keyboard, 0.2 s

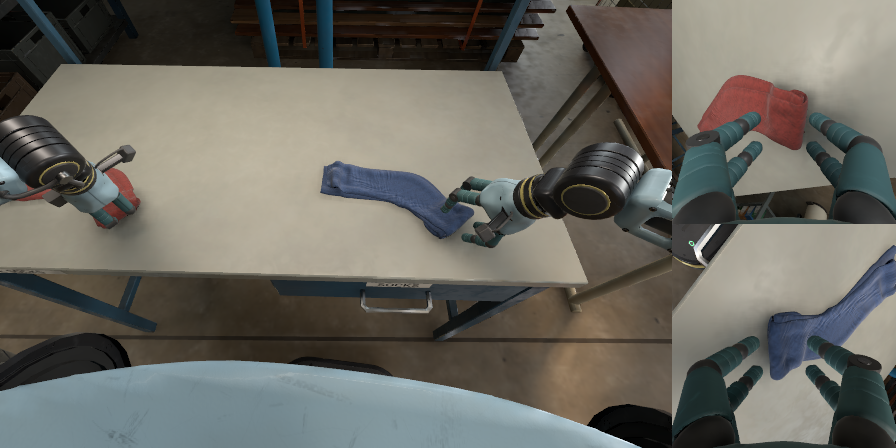R 238 471 285, -28 90 33, -59 -43 68, 49, tips 19 -33 131, 19 32 131, -19 33 131, -19 -32 131. L -438 472 321, -33 90 29, 67 44 -60, 49, tips 18 34 131, 19 -32 131, -19 -33 131, -19 34 131. Base. Head 7 60. Camera 1347, 0 87 50, 100 0 0

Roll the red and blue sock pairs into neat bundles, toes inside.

R> a3 r2 w4 k5 l4 x1 L> a3 r3 w3 k4 l5 x2 thumb 0 -1 0
